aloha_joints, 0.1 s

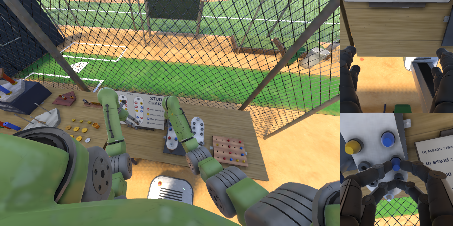R joints -34 23 9 75 131 125 88, 518 73 194, 14 -1 -99, 16 99 1, 9, tips 18 -12 143, 18 13 144, -18 4 144, -18 -4 144. L joints 26 -31 77 70 68 -158 132, 395 351 287, 0 0 -100, 0 -100 0, 126, tips 18 74 147, 18 -74 147, -18 -74 147, -18 74 147. Torso joints 822. Base. Camera 99 13 918, 56 10 -82, 18 -98 0
[0.451, -0.532, 1.345, 1.218, 1.193, -2.751, 2.312, 1.00, 0.018, 0.074, 0.147, 0.018, -0.074, 0.147, -0.018, -0.074, 0.147, -0.018, 0.074, 0.147, -0.595, 0.400, 0.153, 1.308, 2.289, 2.178, 1.540, 0.07, 0.018, -0.012, 0.143, 0.018, 0.013, 0.144, -0.018, 0.004, 0.144, -0.018, -0.004, 0.144, 0.822, 0.000, 0.000, 0.000]

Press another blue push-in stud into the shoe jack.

[0.450, -0.527, 1.347, 1.209, 1.194, -2.753, 2.315, 1.00, 0.018, 0.074, 0.147, 0.018, -0.074, 0.147, -0.018, -0.074, 0.147, -0.018, 0.074, 0.147, -0.597, 0.403, 0.132, 1.293, 2.310, 2.135, 1.569, 0.00, 0.018, 0.030, 0.111, 0.018, -0.042, 0.090, -0.018, -0.046, 0.087, -0.018, 0.047, 0.088, 0.822, 0.000, 0.000, 0.000]
